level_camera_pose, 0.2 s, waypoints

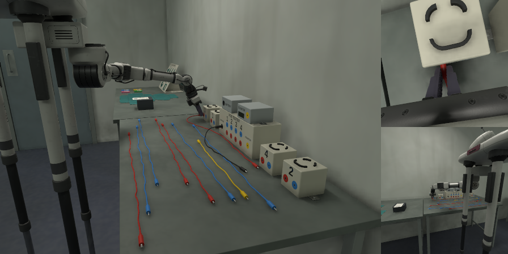R 59 377 1529, 40 91 11, 26 0 -97, 10. Base. Camera 1239, 0 29 96, 100 1 0
R515594632540591511526500403010 B500500500

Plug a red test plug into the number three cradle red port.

R514594632540591511526500403025
